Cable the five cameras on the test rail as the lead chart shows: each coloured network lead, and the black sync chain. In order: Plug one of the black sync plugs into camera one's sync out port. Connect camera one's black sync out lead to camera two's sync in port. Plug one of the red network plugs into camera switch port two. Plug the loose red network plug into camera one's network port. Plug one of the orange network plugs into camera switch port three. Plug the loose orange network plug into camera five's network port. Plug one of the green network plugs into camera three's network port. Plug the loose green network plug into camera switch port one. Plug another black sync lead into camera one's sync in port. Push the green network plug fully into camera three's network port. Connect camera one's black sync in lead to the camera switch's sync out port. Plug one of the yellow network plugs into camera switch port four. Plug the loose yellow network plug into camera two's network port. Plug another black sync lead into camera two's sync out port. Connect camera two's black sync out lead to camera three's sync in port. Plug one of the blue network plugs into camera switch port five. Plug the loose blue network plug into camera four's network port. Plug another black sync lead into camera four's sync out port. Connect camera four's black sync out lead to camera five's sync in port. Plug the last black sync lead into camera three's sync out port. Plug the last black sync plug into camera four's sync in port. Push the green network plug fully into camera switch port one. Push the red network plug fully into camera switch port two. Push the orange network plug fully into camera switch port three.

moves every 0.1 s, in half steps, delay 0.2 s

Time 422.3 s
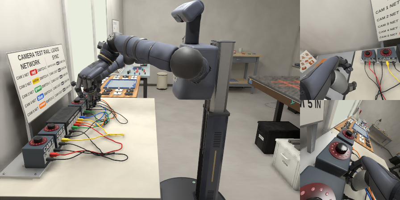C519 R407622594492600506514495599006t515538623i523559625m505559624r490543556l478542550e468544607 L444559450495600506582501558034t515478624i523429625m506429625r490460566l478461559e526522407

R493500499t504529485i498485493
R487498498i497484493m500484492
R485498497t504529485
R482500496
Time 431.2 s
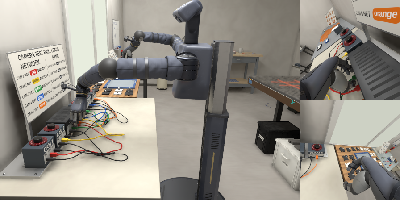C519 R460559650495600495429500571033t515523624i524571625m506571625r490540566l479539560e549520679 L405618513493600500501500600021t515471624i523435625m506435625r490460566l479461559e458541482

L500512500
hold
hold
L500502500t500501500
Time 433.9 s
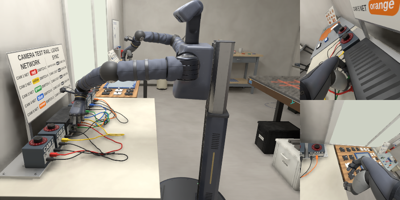C519 R461559650495600495429500571033t515523624i524571625m506571625r490540566l479539560e549520679 L404622514494600500499500600008t512465624i517442625m505442625r490458557l478459551e458545487

L480504506
Li495519491
R492504502
hold
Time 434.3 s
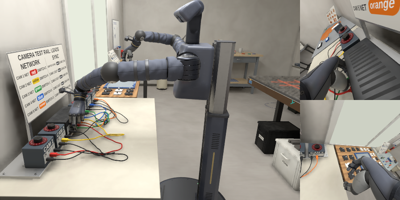C519 R462558650495600495429500571033t515523624i524571625m506571625r490540566l479539560e549520679 L404622513494600499497501600008t512465624i526443625m506441625r490457556l478459551e458546488

hold
hold
hold
L494500501t505479492i500512496m500511495
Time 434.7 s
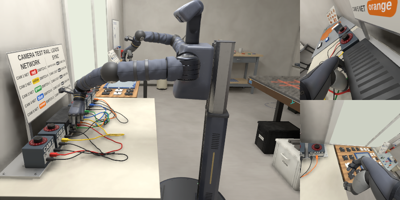C519 R462559650495600495429500571033t515523624i524571625m506571625r490540566l479539560e549520679 L403622514494600499497501600008t510464623i521441625m505441625r490457556l478459551e458546489

R492504502 L505498497t500498500i500501500m500501500
L505492497t499501500i499498500m500499500
L504486500t499502500i499497500m500497500
L505476502t499502499i499496500m500496500
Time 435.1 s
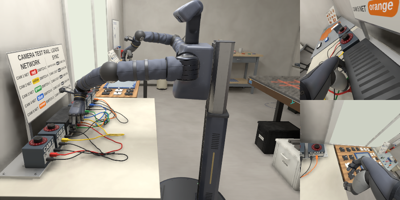C519 R461559650495600495430500571033t515523624i524571625m506571625r490540566l479539560e549521679 L403622514493600499498500600009t511465624i522441626m505440625r490457556l478459551e458545487

R502498499 L508464498t501506500i500494500m500494500r500501502l500501501
L519456497t503505500i501496500m500496500r500502504l500501503
L530450500t504504501i502498500m501498500r500503505l501502506
L544442515t504501501r500501506
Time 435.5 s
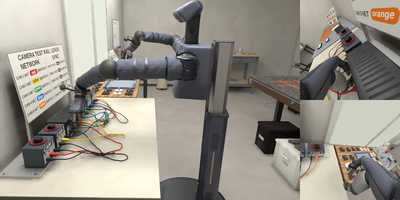C519 R461559650495600495430500571033t515523624i524571625m506571625r490540566l479539560e549520679 L404617514493600500498500600017t510468623i521436626m505436626r490457556l478459551e458541484

R503500501 L552440529500502500500l500500503
L537464539500504500500i501500500r500499503l500500503
L516496542r500500502l500500502
L504526528499502498500r500500502
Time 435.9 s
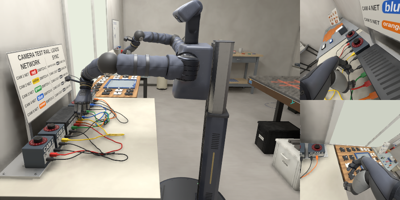C519 R460559650495600495429500571033t515523624i524571625m506571625r490540566l479539560e549520679 L413606516493600500499500600023t514472625i523434626m506434625r490459563l479461557e458533479

L500540509l500500501
L500536500r500501501
L500524500r500501501
R502498499 L502512499
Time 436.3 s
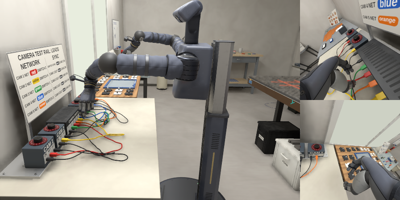C519 R460559651495600495429500571033t515523624i524571625m506571625r490540566l479539560e549521679 L415609522493600499501501600023t514472625i524434626m506434625r490459565l478461559e458536484

hold
hold
L499500498
hold
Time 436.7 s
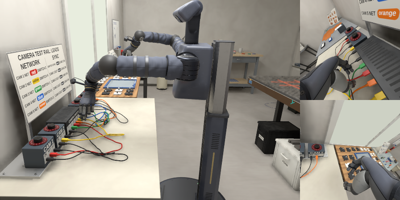C519 R461559650495600495429500571033t515523624i524571625m506571625r490540566l479539560e549520679 L415612522493600500501500600023t514472625i524434626m506434625r490460566l478461559e458537484

hold
L470510500t501499500i500501500m500501500
L445520500
L451528502
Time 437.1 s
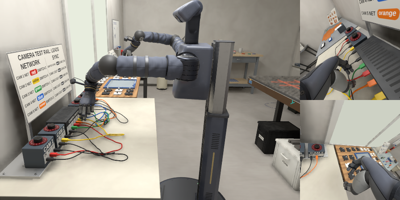C519 R461559650495600495429500571033t515523624i524571625m506571625r490540566l479539560e549520679 L414612522493600500501500600023t514472625i524434626m506434625r490460566l478461559e458538485

L469530501m500501500
L484530500
L495526498501500502500
L498520501
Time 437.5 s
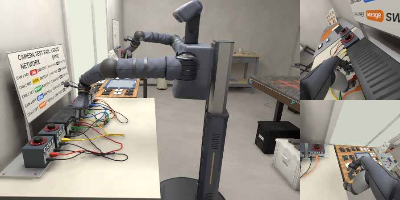C519 R460559650495600495429500571033t515523624i524571625m506571625r490540566l479539560e549520679 L406618522494600500501500600021t515471625i524435626m506435625r490460566l478461559e458542491

L498512501
L499508498
Lm500497501
hold
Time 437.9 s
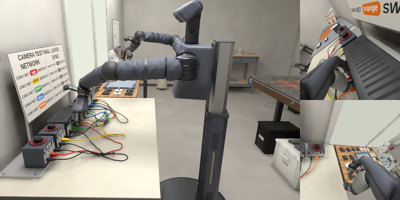C519 R461559650495600495429500571033t515523624i524571625m506571625r490540566l479539560e549520679 L405621522493600500501500600020t515471625i524435626m506437625r490460566l478461559e458545492

hold
Lt500494500i500507500m500503501
hold
Lt500494500i500507500m500503501
Lt500499499i500507499m500497500
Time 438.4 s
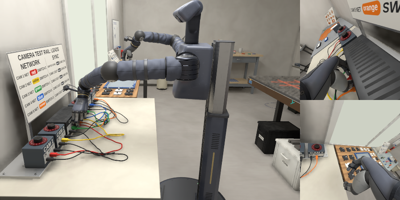C519 R461559650495600495429500571033t515523624i524571625m506571625r490540566l479539560e549520679 L405622522493600500501500600018t515470625i524436626m506438625r490460566l478461559e458545492

Lt501485495i499508497m500505498r500500499l501500499
Lt503470487i497514494m499512494r500500497l501500497
Lt505460480i496519491m499517492
Lt505462480i496519491r500500497
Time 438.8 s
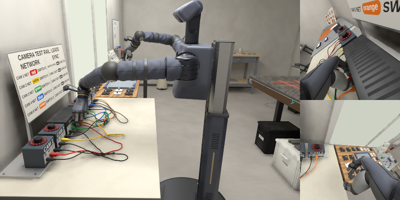C519 R461559650495600495429500571033t515523624i524571625m506571625r490540566l479539560e549520679 L405622522493600500501500600011t515467625i524442626m506441624r490460566l478461559e458545492

Li496519491r500500497l501499498
L500502500l501499498
Lr500500497l500499498
hold
